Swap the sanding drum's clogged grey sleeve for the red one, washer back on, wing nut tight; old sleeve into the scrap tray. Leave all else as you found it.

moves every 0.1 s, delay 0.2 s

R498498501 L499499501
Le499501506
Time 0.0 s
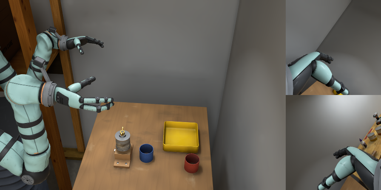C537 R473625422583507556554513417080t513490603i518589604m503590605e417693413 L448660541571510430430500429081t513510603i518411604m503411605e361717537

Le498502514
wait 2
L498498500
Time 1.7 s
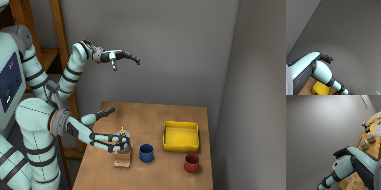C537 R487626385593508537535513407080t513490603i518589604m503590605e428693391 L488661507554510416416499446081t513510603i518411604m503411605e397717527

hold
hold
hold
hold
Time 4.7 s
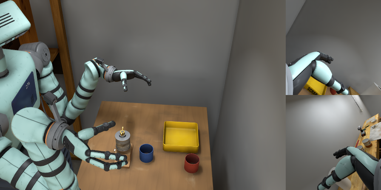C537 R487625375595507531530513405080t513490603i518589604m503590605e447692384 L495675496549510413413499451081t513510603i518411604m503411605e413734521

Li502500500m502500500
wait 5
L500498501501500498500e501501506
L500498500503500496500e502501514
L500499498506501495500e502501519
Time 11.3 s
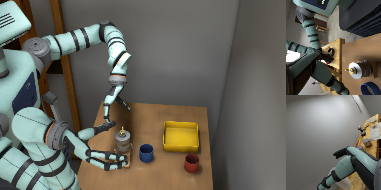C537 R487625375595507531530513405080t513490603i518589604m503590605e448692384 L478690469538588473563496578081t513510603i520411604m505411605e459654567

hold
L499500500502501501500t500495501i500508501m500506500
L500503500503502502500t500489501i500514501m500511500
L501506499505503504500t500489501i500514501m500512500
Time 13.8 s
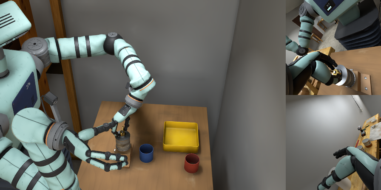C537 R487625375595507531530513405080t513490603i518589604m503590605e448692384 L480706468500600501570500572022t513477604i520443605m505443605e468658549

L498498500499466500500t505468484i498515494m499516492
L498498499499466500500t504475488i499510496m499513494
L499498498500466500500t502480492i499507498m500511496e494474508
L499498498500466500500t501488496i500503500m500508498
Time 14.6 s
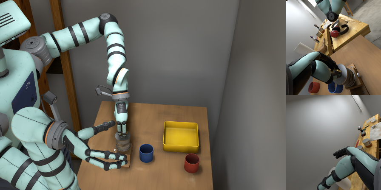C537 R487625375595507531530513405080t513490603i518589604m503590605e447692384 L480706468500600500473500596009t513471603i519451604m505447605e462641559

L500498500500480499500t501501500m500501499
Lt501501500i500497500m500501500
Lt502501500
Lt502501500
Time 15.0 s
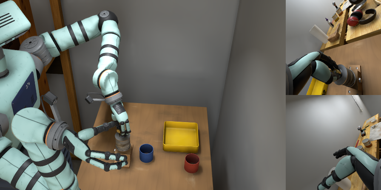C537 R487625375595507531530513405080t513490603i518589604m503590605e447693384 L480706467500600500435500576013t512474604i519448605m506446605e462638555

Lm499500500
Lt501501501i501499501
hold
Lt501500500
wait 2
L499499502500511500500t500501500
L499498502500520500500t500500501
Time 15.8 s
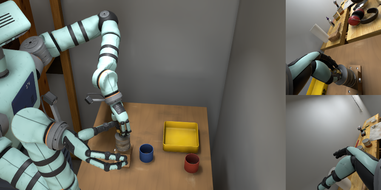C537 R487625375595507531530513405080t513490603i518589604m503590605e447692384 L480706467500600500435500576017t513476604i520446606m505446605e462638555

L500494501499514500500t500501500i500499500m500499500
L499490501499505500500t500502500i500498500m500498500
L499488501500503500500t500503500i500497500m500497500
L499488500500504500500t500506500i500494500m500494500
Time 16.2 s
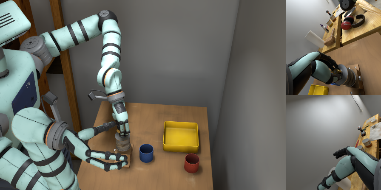C537 R487625375595507531530513405080t513490603i518589604m503590605e447692384 L480705468500600500450500587018t513476605i520445606m505446605e461638558

L500491500500505500500t500511500i500489500m500489500
L500495501500505500500
L500497502500504500500
L500497502500503500500
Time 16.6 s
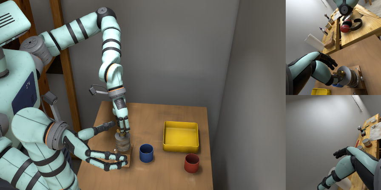C537 R487625375595507531530513405080t513490603i518589604m503590605e447692384 L480701468500600500455500590029t513482604i520439606m505440605e460635559

hold
hold
hold
L498503500500496500500t500496500i500503500m501503500
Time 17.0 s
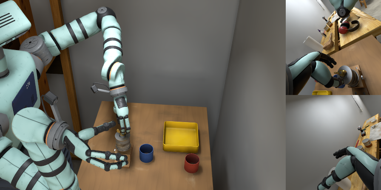C537 R487625375595507531530513405080t513490603i518589604m503590605e447692384 L481700468500600500460500592042t513488604i520433606m505433605e460635559

L498507500500493500500t500491500i500509500m501508500
L498508500500492500500t500497500i500504500m500504500
L497507500500492500500t501489499i499505499m500505499
L497506499500493500500t500499500i500503500m500502500
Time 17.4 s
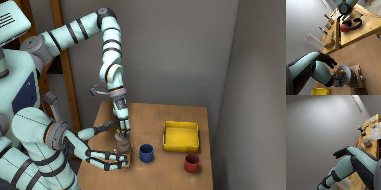C537 R487625375595507531530513405080t513490603i518589604m503590605e447692384 L480703468500600500453500588033t513484604i520438606m506438605e460636559

L498504499500495500500t500497500i500506500m500505500
L499502500500497499500t499498500
L499501501500496499500t500495499i499503499m500503499
L498500501500485500500t502479494i498510497m499509497
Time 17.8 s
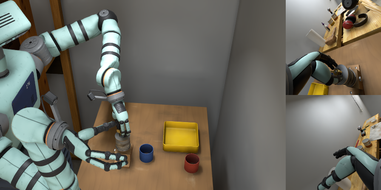C537 R487625375595507531530513405080t513490603i518589604m503590605e447692384 L480705468500600500446500584026t513480604i520442606m506441605e462637557

L499499500500475500500t500499500i500501500m500501500
L500499499500470500500t501491498i500506499m500506499
L500498499500469500500t501487495i500507498m500509497
L500499500500470499500t501487496i499507498m499508497
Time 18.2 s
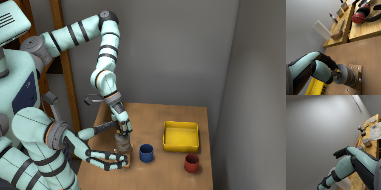C537 R487625375595507531530513405080t513490603i518589604m503590605e447692384 L480706468500600500425500566014t513473603i519448605m505444605e463637554

L500499500500470499500m499507498
L500498500500469500500t500492498i499503500m500505499e500482466
L501498501500469500500t500495499i500501500m500503499
L501498501500469499500t500498499i500499500m500502499
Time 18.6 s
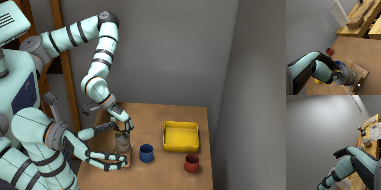C537 R487625375595507531530513405080t513490603i518589604m503590605e447692384 L480706467500600500403500524010t513471603i519451604m505447604e465633543

L500499501500469499500t500499500m500501500
L500499502500469500500t500499500i500498501m500500501
L500499502500470500500t501500500
L500499502500470500500t501500500
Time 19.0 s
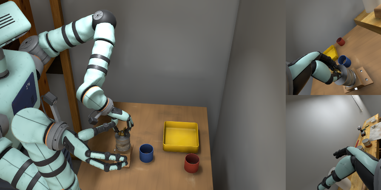C537 R487625375595507531530513405080t513490603i518589604m503590605e448692384 L481706467500600500403500477013t513473604i519450604m505447605e463625527

L500499502500472500500t501501500m500500499e481479462
L499499501500483500500i500499500
Le493493489
L499498502t501500500
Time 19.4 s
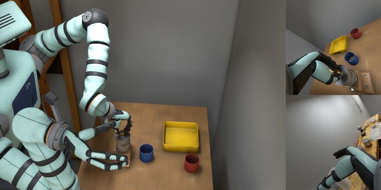C537 R487625375595507531530513405080t513490603i518589604m503590605e448692384 L481706467500600500421500439016t512476604i520449605m506446605e458618512

hold
hold
hold
L500498506m500501500
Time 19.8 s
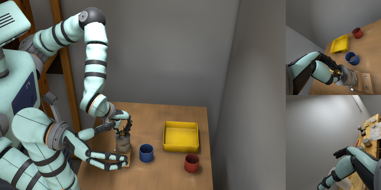C537 R487625375595507531530513405080t513490603i518589604m503590605e447692384 L481706467500600500422500437017t513476604i520448605m506445605e456616510

L502497512m500499500
L504498513t499500500i500499500
L506500511t498498499i500498500m500497500
L509500502500504500500t497496499i500497500m500497500
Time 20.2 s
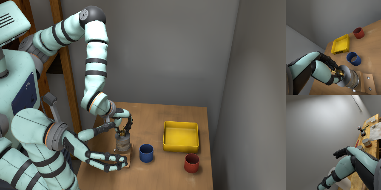C537 R487625375595507531530513405080t513490603i518589604m503590605e447692384 L482706470500600500422500437023t515482605i520448605m506445605e456615512

L511500494500509499500t497494499i500496500m500496500
L515499492500510499500t498497499i500489500m500492500
L520499495500510500500t501502499i500485500m500487500
L522499503500511500500t504503499i500485500m500488500
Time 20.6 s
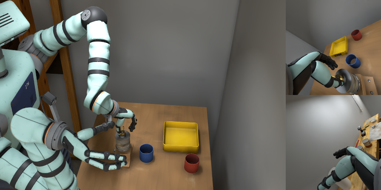C537 R486625375595507531530513405080t513490603i518589604m503590605e447692384 L485706469500600500417500444035t509490605i520444605m506441605e457617514

L519499511500511499500t504501500
L509498517500511499500t503499500
L498498520500511500500
L488498517500511500500t499497500
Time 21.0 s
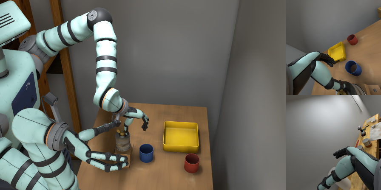C537 R487625375595507531530513405080t513490603i518589604m503590605e447693384 L494706470500600500409500458056t514497604i520429605m506429605e460620520

L481498510500511500500t496497500e501502519
L478499499500511500500t495499500e501502508
L479499489500511500500t495501500
L486499480500511500500t497503500
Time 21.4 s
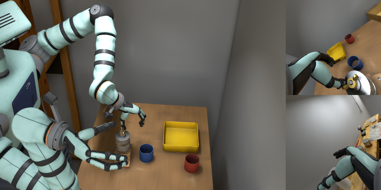C537 R487625375595507531530513405080t513490603i518589604m503590605e448692384 L489706476500600500404500473051t515492604i520428605m506428605e461620530

L495499475500511500500t499504500
L506498476500510500500
L515498481499510500500t502504500
L520498491499511500500t505502501
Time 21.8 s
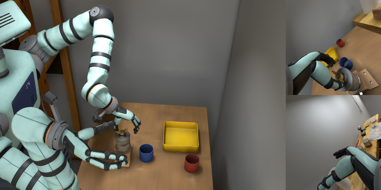C537 R487625375595507531530513405080t513490603i518589604m503590605e448692384 L485706467500600501400500490053t508493604i520428605m506428605e461621527

L521498502499510500500t506498501
L516499512500510500500t505496501
L509499519500510499500t503492501
L498499521499510499500t499492500
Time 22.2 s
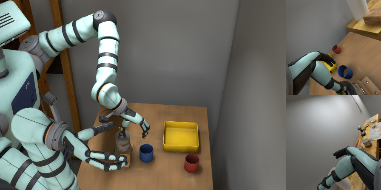C537 R487625375595507531530513405080t513490603i518589604m503590605e447692384 L493706464500600500400500506061t514501604i520428605m506428605e464626530

L487499519499511500500t496493500
L479499511500511500500t495496500
L475499501500511500500t494500500
L477499489500511500500t495503500
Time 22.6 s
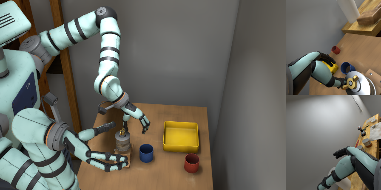C537 R487625375595507531530513405080t513490603i518589604m503590605e447692384 L491705470500600500403501522050t517491605i520428605m506428605e463627542

L483499480500510500500t498505500
L493499476500510500500t500506500
L504499476500511500500t503506500
L513498482500511500500t505503500
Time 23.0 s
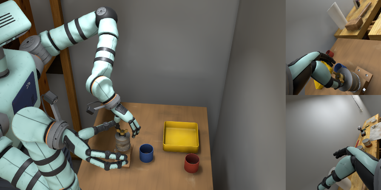C537 R487625376595507531530513405080t513490603i518589604m503590605e448692384 L484705465501600500407501538051t508492604i520428605m506428605e463627541

L519498491500510500500t507499500
L519498502499510500500t505495500
L515499512499510500500t502493500
L506499519500510500500t499493500
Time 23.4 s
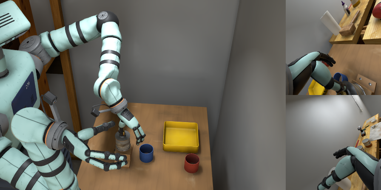C537 R487625375595507531530513405080t513490603i518589604m503590605e447692384 L490705458500600501415500553060t514500604i520428605m506428605e465631538

L497499522500510500500
L486499519500511500500t495497500
L477499513500511500500t494501500
L474499502500511500500t495503500e497497507
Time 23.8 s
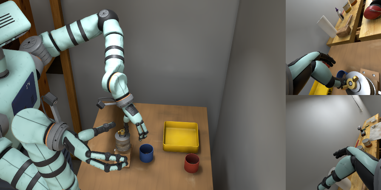C537 R487625375595507531530513405080t513490603i518589604m503590605e447692384 L491705465500600500424500565050t517491604i520428605m506428605e464633548

L476499490500511500500t498505500
L483499481500510500500t500505500
L491498476500510500500t502505500
L502498477500510501500t505503501
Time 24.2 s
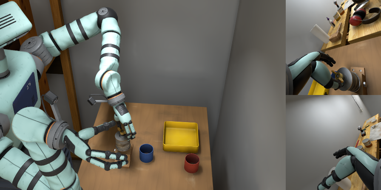C537 R487625376595507531530513405080t513490603i518589604m503590605e448692385 L482705464501600500437500577051t509492604i520428605m506428605e462632551

L511498482500510500500t506499501
L517498492499510500500t505497501
L518499503499511500500t503493501
L514499513500511500500t500492501
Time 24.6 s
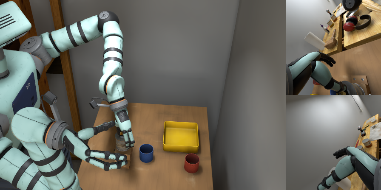C537 R487625375595507531530513405080t513490603i518589604m503590605e448692385 L484705455500600501450500587061t513501604i520428605m506428605e465633544

L507499521500510500500t496493500
L496499523500510499500t494496500
L486499521500511500500t493500499
L478500513500511500500t495503499e496501514
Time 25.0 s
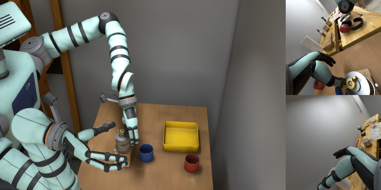C537 R487625375595507531530513405080t513490603i518589604m503590605e448692384 L489705460500600500464500593050t517491605i520428605m506428605e464636548

L473499503500511500500t498505499
L476499493500510500500
L483500486500510501500t501503500
L491499484500511501500t502501500
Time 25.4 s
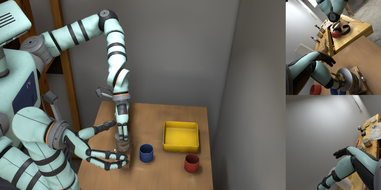C537 R487625376595507531530513405080t513490603i518589604m503590605e448692384 L479705464501600500481500598052t511492604i520428605m506428605e462636554

L497499485500511500500
L502499488500510500500
L504498491500510500500
L507498495500510500500
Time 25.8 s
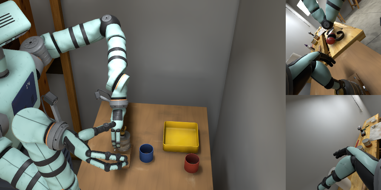C537 R487625375595507531530513405080t513490603i518589604m503590605e447692384 L476705457501600500495500600053t512494604i520428605m506428605e465639549

L509499499500510500500
L507499502499511500500
L505497505499510500500
L503490504500505500500
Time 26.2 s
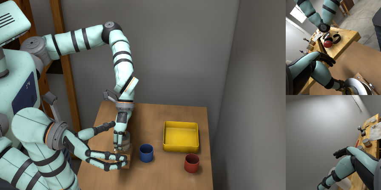C537 R487625375595507531530513405080t513490603i518589604m503590605e447692384 L480705454500600500513500599053t513494604i520428605m506428605e467645546

L501483502
L499484511
L497490524
L496496529
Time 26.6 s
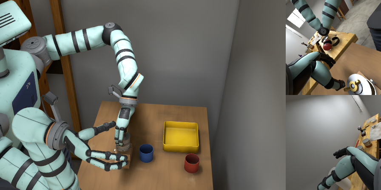C537 R487625375595507531530513405080t513490603i518589604m503590605e447692384 L482700456500600500520500598053t513494604i520428605m506428605e467647547

L496499528500501500500e492498522
L497499517
L498499505
L499499500
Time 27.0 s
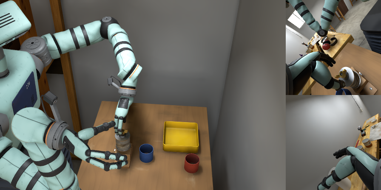C537 R487625375595507531530513405080t513490603i518589604m503590605e448692384 L480699468501600499521500598053t513494604i520428605m506428605e463645557

hold
hold
hold
L499505501500503500500t500493500i500506500m500506500
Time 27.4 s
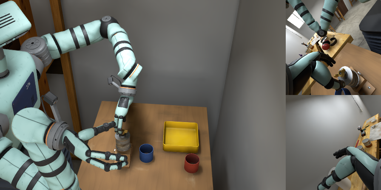C537 R487625375595507531530513405080t513490603i518589604m503590605e448692384 L480699468500600500521500598053t513494604i520428605m506428605e463645558

L499510501500507500500t500487500i500511500m500511500
L499511500500508500500t500487500i500512500m500512500
L499509500500507500500t500497500i500501500m500501500
L499506500500505500500t501494499i500502499m499502499
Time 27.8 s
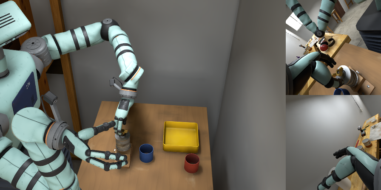C537 R487625375595507531530513405080t513490603i518589604m503590605e448692384 L480702468500600500527500596039t513486604i520435605m506435605e464647557

L499503501t500499500i500503500m500503500
L499501501500501500500t500497500
Lt500501500i500500501m500500501
Lt500494499i500503499m500502499
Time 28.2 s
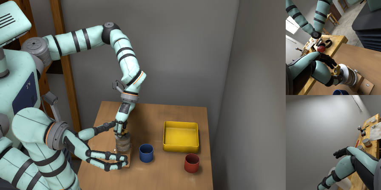C537 R487625375595507531530513405080t513490603i518589604m503590605e448692384 L481705468500600500533500594029t513481604i520439605m505439605e465651556

Lt500501501i500501500m500501500
Lt500497500i500504499m500504499
Lt500499501i500504501m500504501
Lt500496500i500504500m500504500
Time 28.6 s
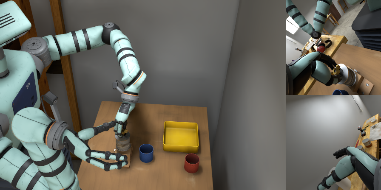C537 R487625375595507531530513405080t513490603i518589604m503590605e448692384 L481706468500600500534500594025t513479604i520442605m506441605e465651556

Li500504500m500504500
Lt500496500i500506500m500505500
Lt500496500m500505500
Li500505500m500505500
